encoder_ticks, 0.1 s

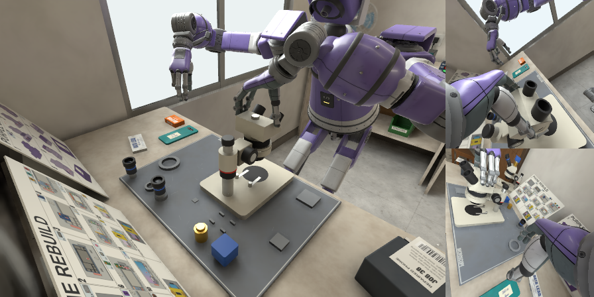R joints 85 82 -34 114 99 -73 -9, 461 -309 212, 0 1 -100, 78 63 0, 74, tips 15 2 125, 24 91 125, 6 92 125, -10 40 66. L joints 118 36 -68 108 103 -74 -16, 448 -2 222, 0 -1 -100, -2 100 -1, 95, tips 15 8 124, 20 -102 125, 3 -101 126, -12 -101 121. Torso joints 341. Base. Camera 932 361 514, -58 -60 -55, -72 69 -1
3016,2985,1663,3350,3180,1221,1951,74,15,2,125,24,91,125,6,92,125,-10,40,66,3396,2454,1275,3275,3225,1208,1861,95,15,8,124,20,-102,125,3,-101,126,-12,-101,121,341,0,0,2048

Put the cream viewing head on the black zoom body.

3043,2875,1645,3276,3085,1185,1975,59,15,9,125,24,84,126,6,85,125,-10,40,66,3397,2453,1274,3275,3225,1206,1861,96,15,9,124,21,-103,125,3,-103,126,-12,-103,121,342,0,0,2048
